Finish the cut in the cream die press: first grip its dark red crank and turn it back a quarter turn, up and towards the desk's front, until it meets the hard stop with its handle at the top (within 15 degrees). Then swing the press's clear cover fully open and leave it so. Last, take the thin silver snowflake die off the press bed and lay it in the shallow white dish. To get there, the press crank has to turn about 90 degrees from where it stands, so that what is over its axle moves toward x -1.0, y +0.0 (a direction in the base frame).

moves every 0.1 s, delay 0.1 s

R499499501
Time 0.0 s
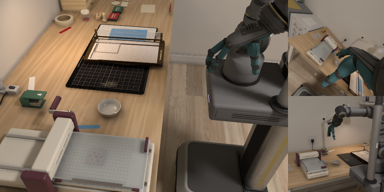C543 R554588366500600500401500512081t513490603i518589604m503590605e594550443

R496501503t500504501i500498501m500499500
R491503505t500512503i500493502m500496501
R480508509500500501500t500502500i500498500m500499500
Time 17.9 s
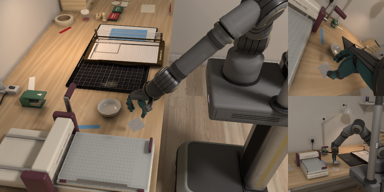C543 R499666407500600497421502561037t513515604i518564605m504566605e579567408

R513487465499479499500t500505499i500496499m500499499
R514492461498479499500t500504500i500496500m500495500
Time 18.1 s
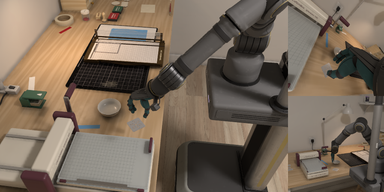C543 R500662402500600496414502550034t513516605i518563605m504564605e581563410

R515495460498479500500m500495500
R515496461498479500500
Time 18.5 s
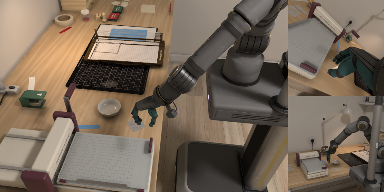C543 R506659387502600495404503526027t513520605i517559605m504559605e585561413

R506501481499490500500i500501500
R504502489499494500500t500499500i500501500
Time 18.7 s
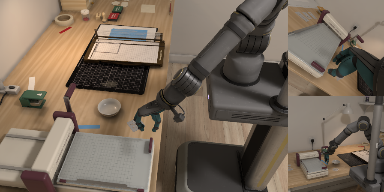C543 R508659382502600495401503517025t513521605i518558605m503560605e585561412

hold
hold
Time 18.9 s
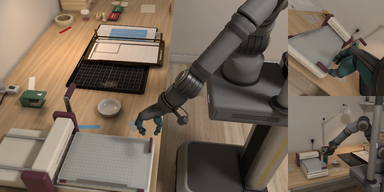C543 R509660379503600495401503512026t513520605i518559605m504559605e585561412

hold
hold
R500504501t500502500i500499500
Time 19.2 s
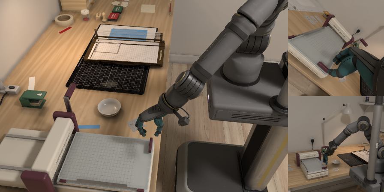C543 R509660379503600495401503511026t513520605i518559605m504559605e585561412

R500510501t500506499i500497500m500499500
R500518500t500504500i500496500m500496500
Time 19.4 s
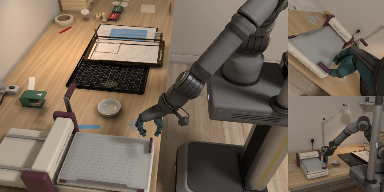C543 R509660379503600494401503511026t513521605i518559605m504559605e585562412

R500522499t500503500i500498500m500499500
R500521499t500500501i500498500m500499500
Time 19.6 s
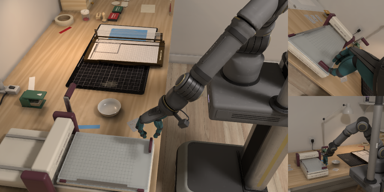C543 R509663379503600495401503511020t513524604i518556605m504557605e585563410

R500517500t500504500i500495500m500496500
R500510501
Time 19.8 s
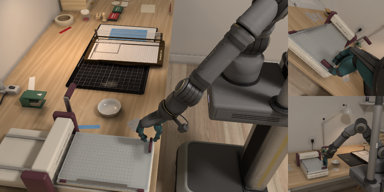C543 R509667378503600495401503511019t513525605i518555605m504556605e585565407

Rt500505500i500495500m500495500
Rt500505500i500495500m500495500
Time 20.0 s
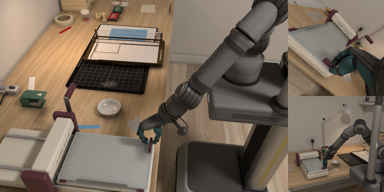C543 R509670378503600494401503511013t513527605i518552605m504553605e584567405

Rt500499500i500495500m500495500
Ri500495500m500495500
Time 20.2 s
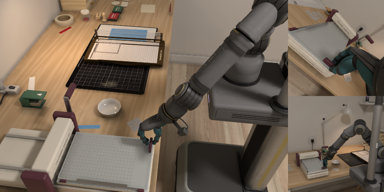C543 R510670378503600494401503511009t513528605i518549605m504551605e584567405

Ri500498500m500495500
Ri500500499m500495500
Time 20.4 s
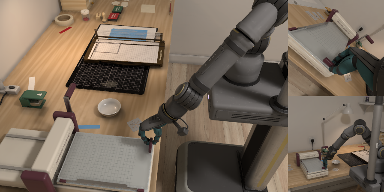C543 R509670378503600494401503511008t513527605i518547606m504548605e584567405

Rt500506498i500496498m500499499
Rt500511497i499493498m500498498
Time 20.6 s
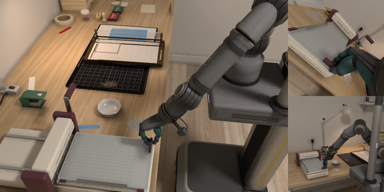C543 R509670378503600494401503511007t513526605i518547606m504546606e584567405

Rt501515495i499490497m500496497
R500497500
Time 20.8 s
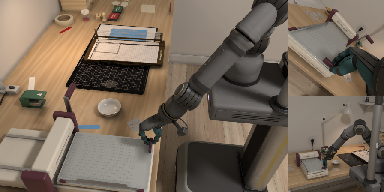C543 R509670378503600494401503511006t513528604i518546605m504547605e584567405

R500494500t501513496
R499486498501499500500i499490496
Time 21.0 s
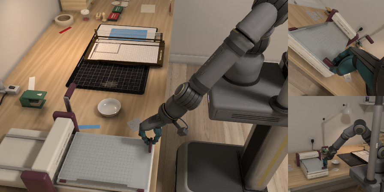C543 R509670378503600494401503511005t513529604i517546606m503546605e584567405

R499479496
R499470492502499500500
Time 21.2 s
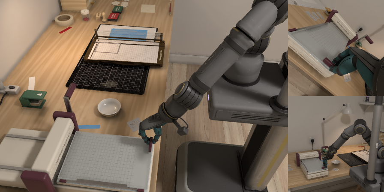C543 R509668378503600495401503511004t513529604i517546606m503546605e585566406

R498465488503498500500
R498461483503498500500
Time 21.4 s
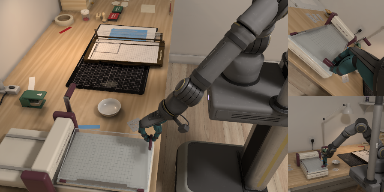C543 R509664377503600496401503511004t512529604i517546606m503546605e585564409

R497459478503497500500
R497460473503496500500
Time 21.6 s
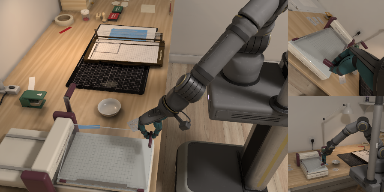C543 R509657374503600498400503509004t512529604i517546606m503546605e585562411

R496462469503495500500
R496467466503494500500m500498500
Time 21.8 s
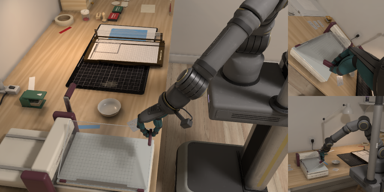C543 R508650370503600500400502507004t512529604i517546606m503546604e585561413

R496470463503493500500
R495475460503493500500
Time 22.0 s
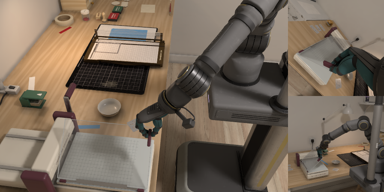C543 R508644364502600503400502504004t512529604i517546606m503545604e584561413

R495479458503492500500
R495484456503491500500
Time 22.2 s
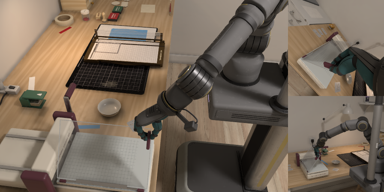C543 R507639357502600505400502500004t512529604i517546606m503545604e583563411

R495488455503490499500
R495493456503490499500i500488495m500499500
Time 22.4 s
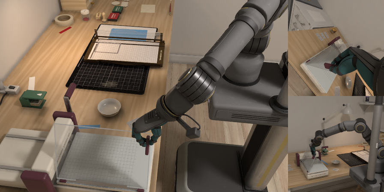C543 R506636350502600508400502495004t512529604i516546606m503545605e581566407

R496496457502490499500
R496499461502490500500
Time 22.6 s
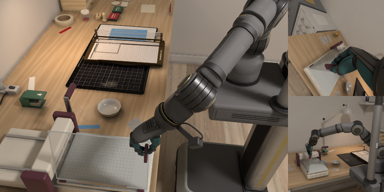C543 R505634341502599510401504489004t513529604i516547606m503545605e578571403

R496501466501491500500
R497502472501492500500
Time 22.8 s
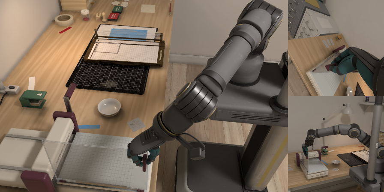C543 R505634334502599512402504483004t514530604i516548606m503545605e575577399

R498502479500493499500
R499501485500495499500
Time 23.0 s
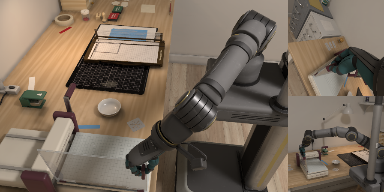C543 R504635329502599514402505478004t514530604i516548606m503545605e572583397

R500500491t499509497i501490496
R501499495t499503499i500497499m500500499
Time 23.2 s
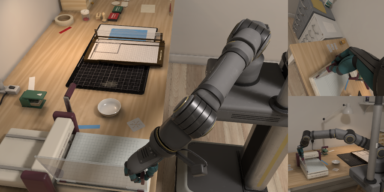C543 R504636326502599514403506475004t515530604i516548606m503545605e570587395

R501498498499499500500t500499500i499500500m500501500
Rt501498500i499501500m500501500
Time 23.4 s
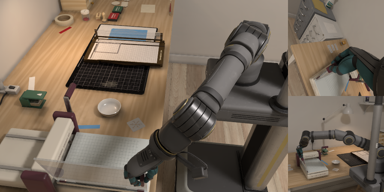C543 R504636325502599514404506474005t514530604i517549606m503546605e569589394

Rt501497500i499502500m500501500
Rt500497500i500502500m500502500
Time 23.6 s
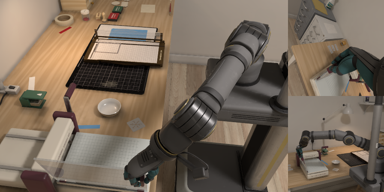C543 R504636324502599514404506474007t514529604i516550607m503547605e569589394

Rt500494500i500506499m500507500
Rt499495500i501506499m500508500
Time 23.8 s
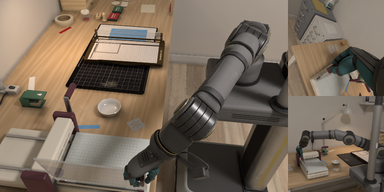C543 R504636324502599514404506473010t515527604i516551607m503548605e569589394

Rt499497500i501504499
Rt499499500i501501500
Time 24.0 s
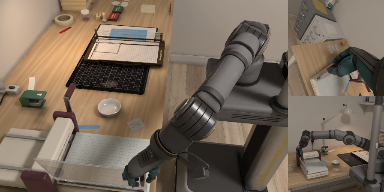C543 R504636324502599514404506473017t514524604i516555606m503553605e569589394

Rt499500500
hold
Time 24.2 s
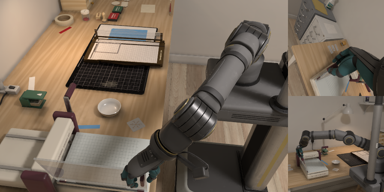C543 R504636324502599514404506474020t513523604i517556606m503556605e569589394

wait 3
R499499501
hold
hold
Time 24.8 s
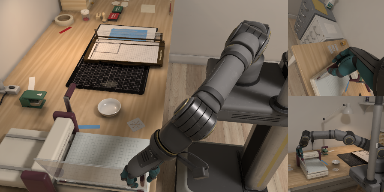C543 R504636324502599514404506474020t513523604i517556606m503556605e569589394

hold
R500495500498500501500t500497500i501503500m500503500
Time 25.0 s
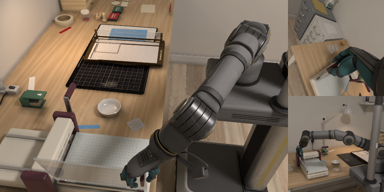C543 R504636324502599514404506474020t513523604i517556606m503556605e569589394

R500491500496500501500
R500483499493500501500t500492500i500507500m500507500
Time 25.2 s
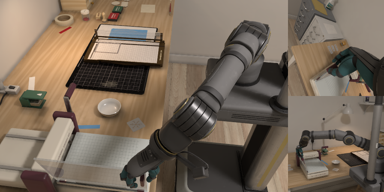C543 R504635324502599512404505473023t513522604i518557606m503557605e569589394

R499478499490500501500t500498500i500502500m500502500
R498474504488503502500t500494500i500506500m500506500
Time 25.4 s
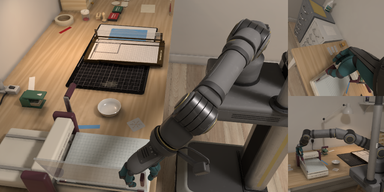C543 R504632323501600508404503473030t513518604i518561606m503561605e570586395

R498475512487506502500t500498500i500502500m500502500
R498480525489511501500t500494500i500506500m500506500
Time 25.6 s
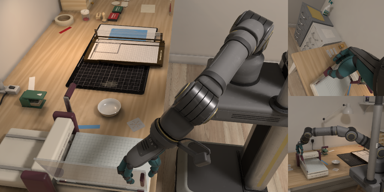C543 R503628324500600501403500475034t513516604i518563606m503563605e571582398

R497486536493514500500t500498500i500501500m500501500
R495495547497518500500t500495500i500504500m500504500
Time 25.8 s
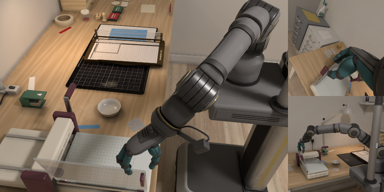C543 R503624328499600494402498482039t513514604i518565606m503565605e574575401

R495503553500521499500t500498500i500502500m500502500
R495513556501523499500t500497500i500503500m500503500
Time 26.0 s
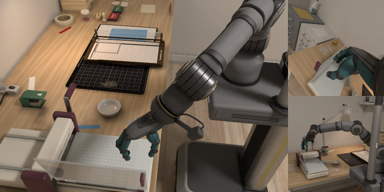C543 R502624336498600492400498493042t513512604i518567606m503567605e577570405

R495520557501523499500
R495527557501523499500t500498500i500502500m501502500
